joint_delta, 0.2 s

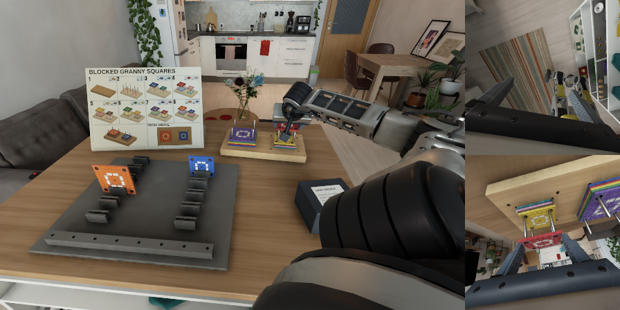R joints 126 107 -124 91 -137 64 59, 344 -728 115, 32 -63 -70, 89 46 0, 75. L joints 115 83 -85 127 -68 112 -132, 290 330 241, 0 0 -100, 0 -100 0, 110. Torso joints 406. Base. Head -53 34. Camera 93 -71 448, 49 -66 -56, -80 -60 0

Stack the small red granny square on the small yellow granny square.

R498505500507490496507490 B500500500 E501500
